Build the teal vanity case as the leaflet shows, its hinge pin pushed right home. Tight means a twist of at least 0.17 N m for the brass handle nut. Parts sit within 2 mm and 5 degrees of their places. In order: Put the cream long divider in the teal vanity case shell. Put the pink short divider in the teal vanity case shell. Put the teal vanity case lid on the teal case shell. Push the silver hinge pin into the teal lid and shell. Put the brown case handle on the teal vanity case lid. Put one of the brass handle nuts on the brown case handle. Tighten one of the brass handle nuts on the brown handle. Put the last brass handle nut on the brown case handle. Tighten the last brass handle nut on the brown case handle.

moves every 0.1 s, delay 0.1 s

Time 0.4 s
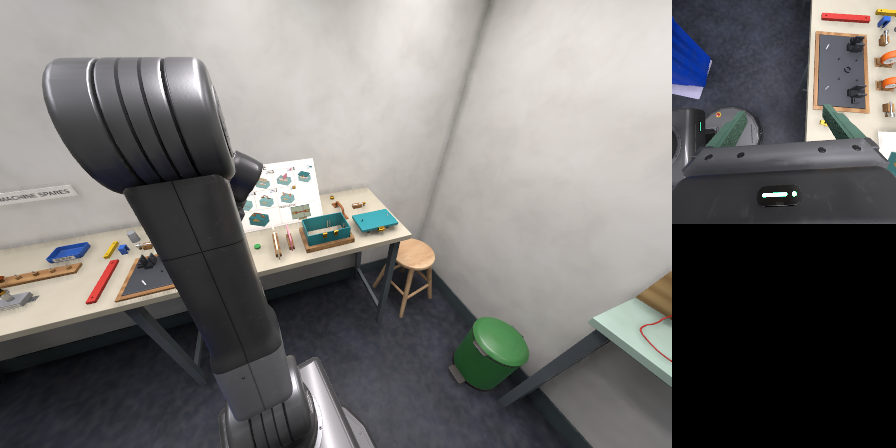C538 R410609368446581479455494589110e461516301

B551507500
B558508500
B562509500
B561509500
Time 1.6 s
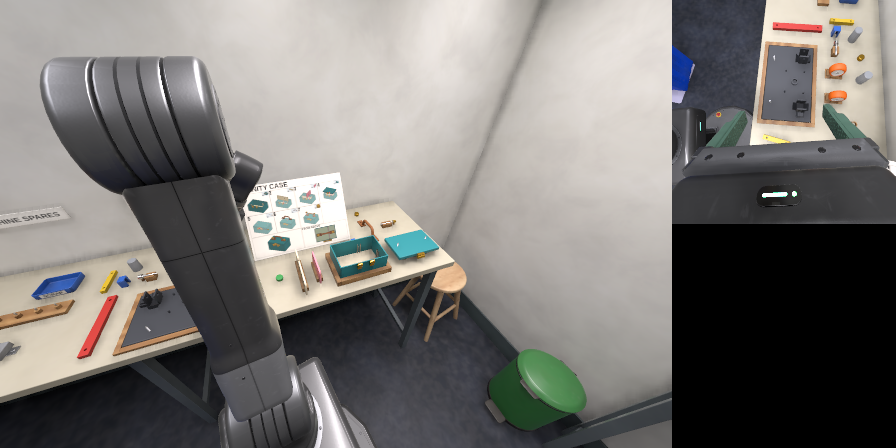C538 R410609368446581478455494589110e461515301

hold
hold
hold
hold
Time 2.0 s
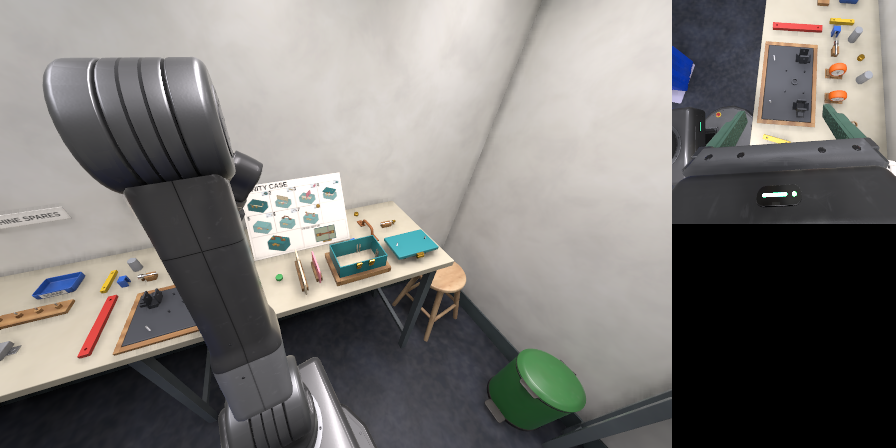C538 R410609369446581478455494589110e460515302

R500501499
R500506499e500506500
R500514499e500515500
R500521499e500521500
R500525500e499522502
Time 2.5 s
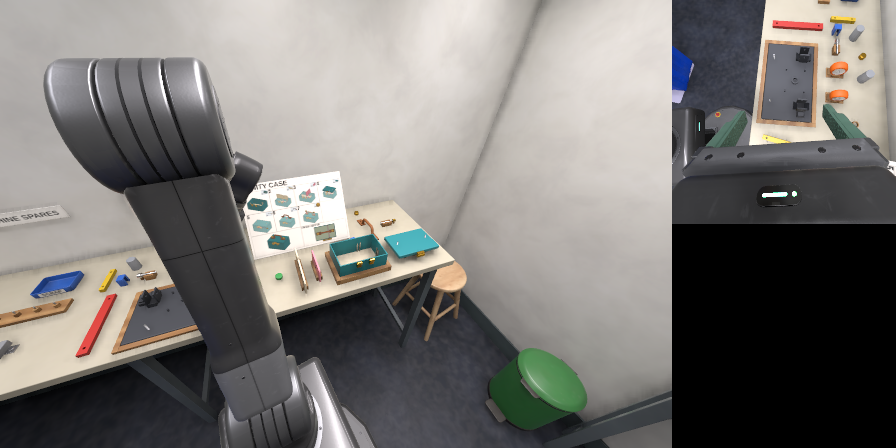C538 R410611369446581478455494589110e460516303

R501524500e499521502
R501522499e500520501
R500520499e500520500
R500515499e501520498
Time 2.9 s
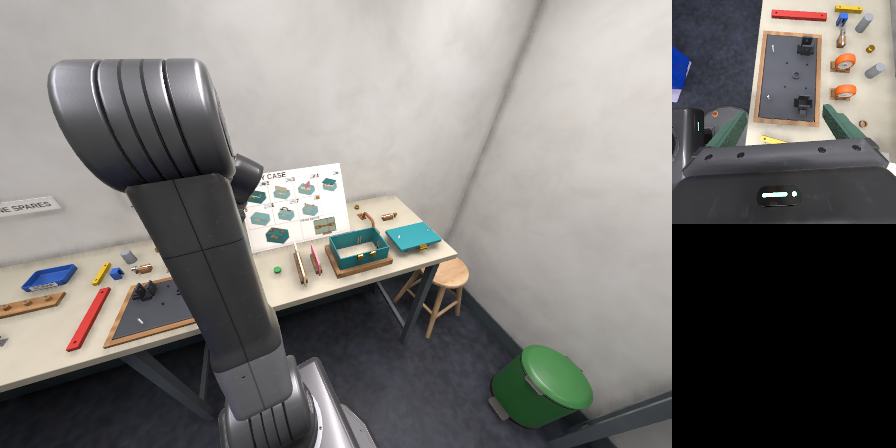C537 R412608371446581478454494589110e462512305

R500507499e501514496
hold
hold
hold
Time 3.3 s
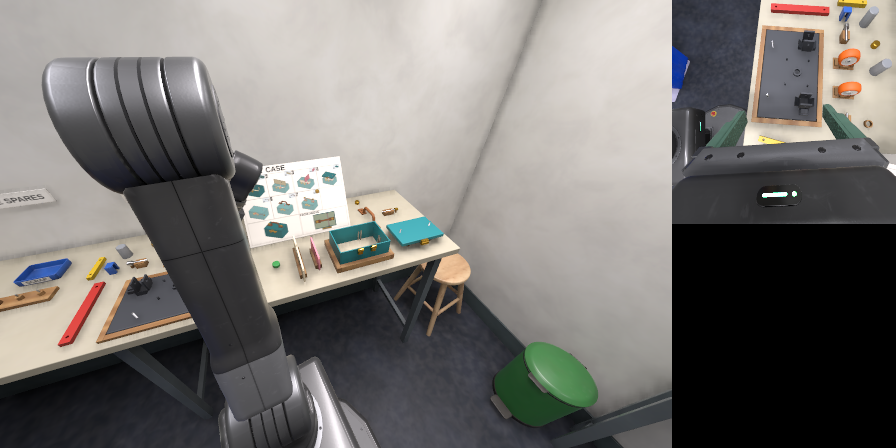C537 R411604370446581478455494589110e461511303

hold
R506501500502498499496
R511502500504496498484
R517503501507492497500
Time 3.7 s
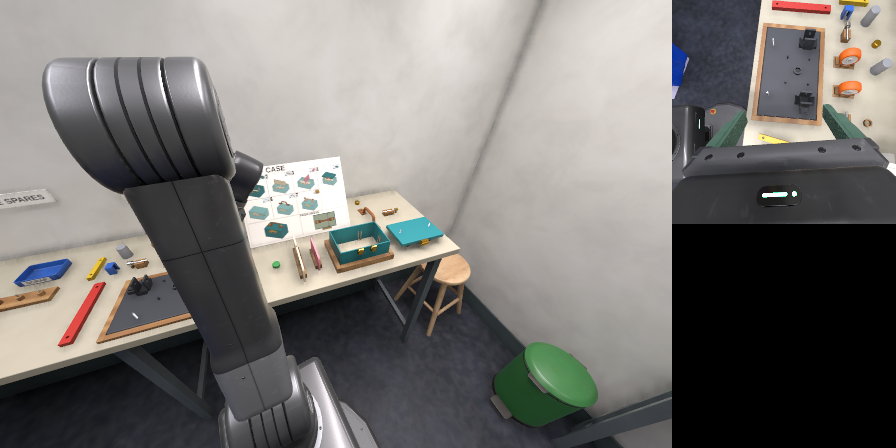C537 R412605370447582479453493588110e461511303

R521504501510488495472
R523505501512487494500
R524504501513487494484
R524504502513487495500
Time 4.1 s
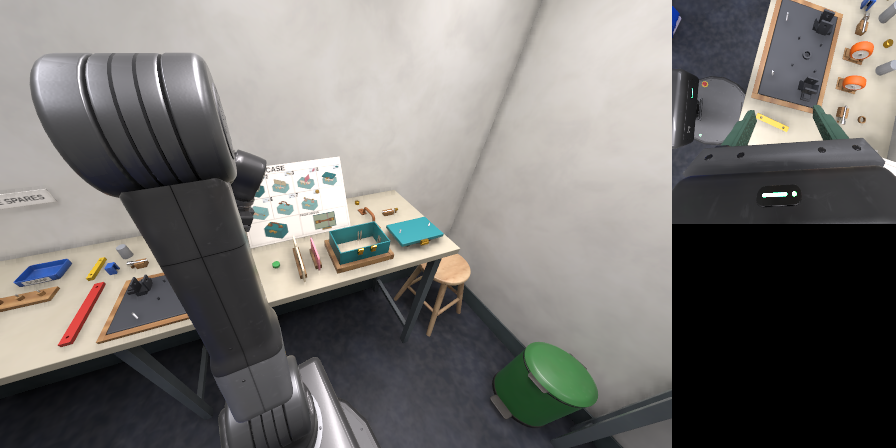C537 R420606371455588482441485579082e462510301

R524504502512487494488
R523504502512487494500
R523504502512487494488
R523503502512487494500
